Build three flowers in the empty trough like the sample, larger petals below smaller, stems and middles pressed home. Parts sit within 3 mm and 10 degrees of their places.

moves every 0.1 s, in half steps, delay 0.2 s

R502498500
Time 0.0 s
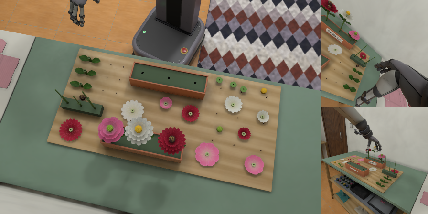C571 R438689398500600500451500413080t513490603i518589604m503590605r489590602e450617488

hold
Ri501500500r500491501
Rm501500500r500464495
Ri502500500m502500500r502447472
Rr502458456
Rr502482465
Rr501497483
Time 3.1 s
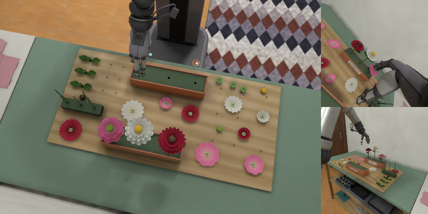C571 R482687353500600500479500402074t513495604i520580606m505584605r492533555e471616445

R379524481500484500500t500512500i500488500m500488500
R373528480500482502500t500512500i500495500m500488500
R372530480500478502500t500504500i500495500m500495500
R372534478498478502500t500503500i500497500m500496500
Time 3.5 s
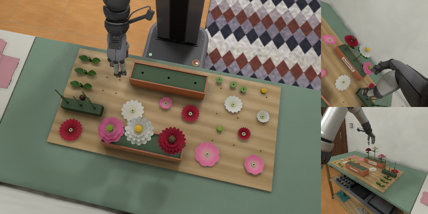C571 R466688349501600500485500401043t513510605i520565605m505568605r492533555e457619444

R373542480498478500500t500499500i500499500m500499500
R377554481500478500500t501511498i500495499m500494498r500501499
R385564484500478500500t500503500i500499500m500499500r500501500
R399582487500480502500t500509498i500495499m500495499r500500499
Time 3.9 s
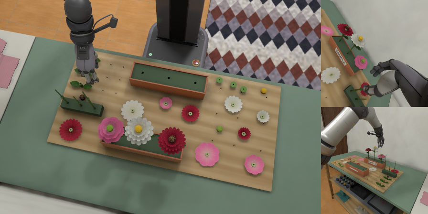C571 R443693345500600500498500400032t513516605i520560605m505561605r492533555e439629442

R414596490498482502500t499497501i500502501m500501501r500500501
R438606494500484502500i500502500
R460604498500488500500t500496501
R480584500500492500500i500501500
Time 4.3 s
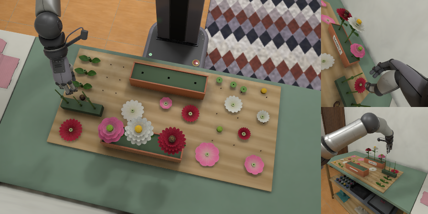C571 R424706341500600500511500401022t513523604i520557605m505557605r492534555e427645439

R495560503498494500500m500501500
R503534505
R505518505
hold
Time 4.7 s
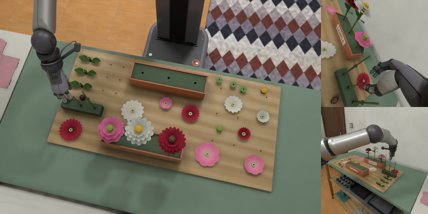C571 R418721340500600501516501401028t513519605i520560605m505559605r491534556e424655435

hold
R507500505
R507500505
hold
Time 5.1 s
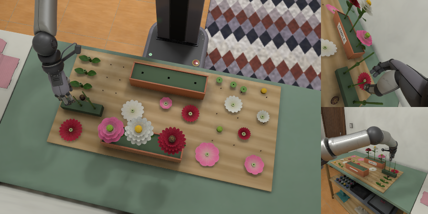C571 R418724340501600500518500402028t513519605i520560605m505560605r491534556e423657435

hold
R507516507e496534489
R506534509e494542489
R504558511
R504574509
R504586509
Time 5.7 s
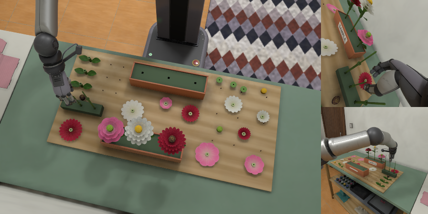C571 R418727341501600500518500402028t513519605i520560605m505560605r491534556e423658435

R507590507500500502500
R507578505
R507560505
R507536505
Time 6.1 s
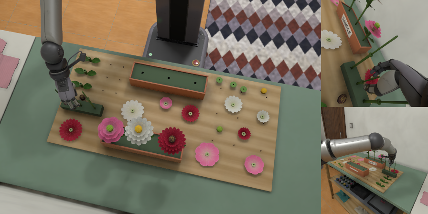C571 R418738341501600500518500402028t513519605i520560605m505560605r491534556e422665433

hold
R507504505
hold
hold
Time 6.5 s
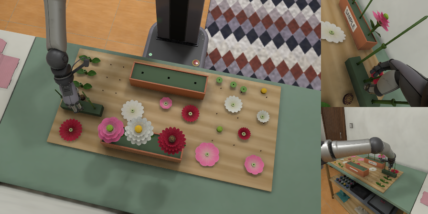C571 R418749341500600500518500402028t513519605i520560605m505560605r491534556e423670431

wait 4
R509498506
hold
hold
hold
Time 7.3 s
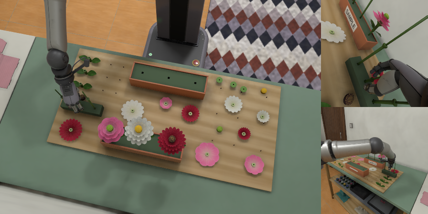C571 R418749342500600500518500402028t513519605i520560605m505560605r491534556e423670431

Rt500505500i500495500m500496500
Rt500506500m500495500
Ri500494500m500495500
Rt500505500i500494500m500495500
Rt500505500i500494500m500495500
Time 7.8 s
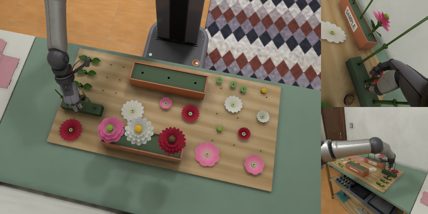C571 R418749342500600500518500402021t513522605i520556605m505557605r491534556e423670431

Rt500505500i500494500m500495500
Rt500505500i500494500m500495500
Rt500505500i500494500m500495500
Rt500501500i500494500m500494500
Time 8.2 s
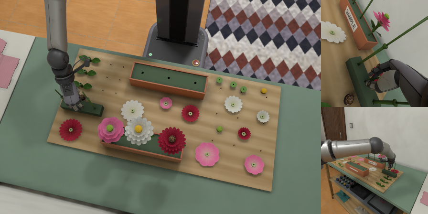C571 R418749342500600500518500402009t513528605i520549606m505551606r491534556e423670431

Rm500494499
Rt500506498i499498499m500498499
Rt500512496i499497498m500498498r500500498
Rt501515495i499496498m500497497
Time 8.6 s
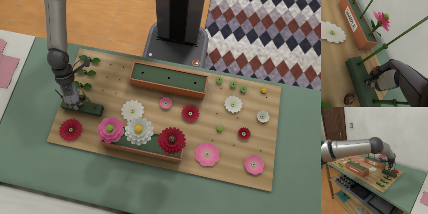C571 R418749342500600500518500402003t513529605i520543606m505546606r491534556e423670431

R505496505i499496498m500495497r500500497
R505494505t500508497i499498499m499497498
R505486505r500500498
R507476505r500500498
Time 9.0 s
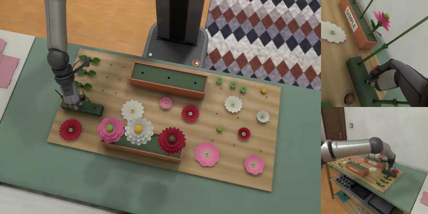C571 R418749342500600500518500402000t514532604i520542605m506546605r491534554e423670431

R507462503t499508498r500500498
R507452503
R507440503500498500500r500500498
R507430505500496500500
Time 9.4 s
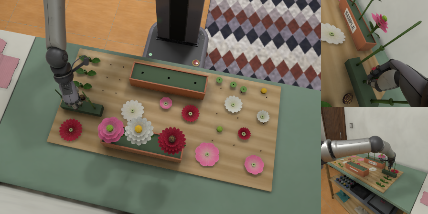C571 R418747342500600500518500402000t514532604i519542605m505546605r492534551e423668432

R507418505500492500500
R509408508500488502500m500495498r500501498
R515394509500482502500
R524386515500478500500e495484513
